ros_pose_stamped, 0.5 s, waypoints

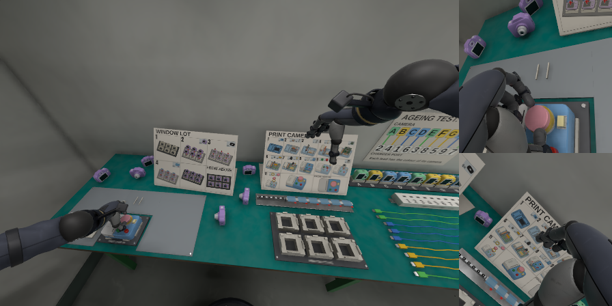R 451 -308 387, 0 0 -100, 100 0 0, 96, tips 15 -12 123, 21 106 124, 4 106 125, -13 107 122, -28 104 102. L 470 368 62, 4 -11 -99, -95 -32 0, 19, tips 17 -23 107, 18 -69 107, 6 -45 63, -10 -43 56, -22 -42 51. Base. Camera 134 -9 657, 76 -8 -65, -11 -99 0
right_pose: {position: {x: 0.4505, y: -0.3076, z: 0.3869}, orientation: {x: -0.707, y: -0.707, z: 0.000, w: 0.000}}
right_gripper: {position: 0.0960}
right_thumb: {thumb_x: 0.0149, thumb_y: -0.0120, thumb_z: 0.1231}
right_index: {index_x: 0.0211, index_y: 0.1056, index_z: 0.1242}
right_middle: {middle_x: 0.0039, middle_y: 0.1063, middle_z: 0.1253}
right_ring: {ring_x: -0.0126, ring_y: 0.1067, ring_z: 0.1216}
right_little: {little_x: -0.0282, little_y: 0.1044, little_z: 0.1022}
left_pose: {position: {x: 0.4698, y: 0.3681, z: 0.0621}, orientation: {x: 0.809, y: -0.584, z: 0.050, w: 0.035}}
left_gripper: {position: 0.0193}
left_thumb: {thumb_x: 0.0173, thumb_y: -0.0225, thumb_z: 0.1067}
left_index: {index_x: 0.0176, index_y: -0.0691, index_z: 0.1072}
left_middle: {middle_x: 0.0062, middle_y: -0.0445, middle_z: 0.0629}
left_ring: {ring_x: -0.0104, ring_y: -0.0426, ring_z: 0.0560}
left_little: {little_x: -0.0219, little_y: -0.0415, little_z: 0.0511}
base: {forward: 0.0000, left: 0.0000, turn_left: 0.000}

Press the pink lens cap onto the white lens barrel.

right_pose: {position: {x: 0.4505, y: -0.3074, z: 0.3871}, orientation: {x: -0.707, y: -0.707, z: 0.000, w: 0.000}}
left_pose: {position: {x: 0.4692, y: 0.3692, z: 0.0777}, orientation: {x: 0.810, y: -0.584, z: 0.050, w: 0.035}}
left_gripper: {position: 0.0274}
left_thumb: {thumb_x: 0.0159, thumb_y: -0.0170, thumb_z: 0.1068}
left_index: {index_x: 0.0164, index_y: -0.0770, index_z: 0.1072}
left_middle: {middle_x: 0.0062, middle_y: -0.0437, middle_z: 0.0724}
left_ring: {ring_x: -0.0103, ring_y: -0.0403, ring_z: 0.0619}
left_little: {little_x: -0.0211, little_y: -0.0397, little_z: 0.0573}
base: {forward: -0.0001, left: 0.0000, turn_left: 0.001}
